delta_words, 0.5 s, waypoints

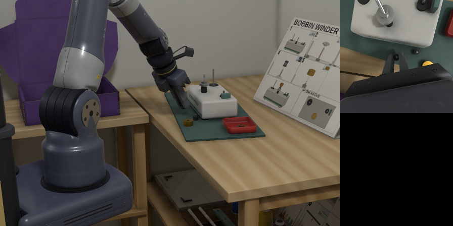R 29 487 1633, 36 88 30, 63 1 -78, 16. Base. Camera 1337, -1 30 95, 100 2 0

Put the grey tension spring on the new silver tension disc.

R right 33 up 95 away 21 cw 3 close 15 B500500500
